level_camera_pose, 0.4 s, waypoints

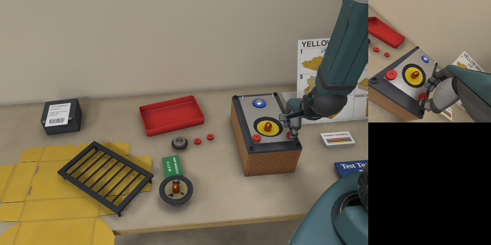R 289 673 664, 0 100 0, 2 0 100, 28, tips 15 25 124, 23 68 125, 7 68 125. Base. Camera 839, -2 69 72, 100 3 0
R572668416500600500502500600028t500500500i500500500m500500500 B500500500

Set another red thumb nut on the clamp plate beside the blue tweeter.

R544663437500600500480500598036t500496500i500504500m499504500
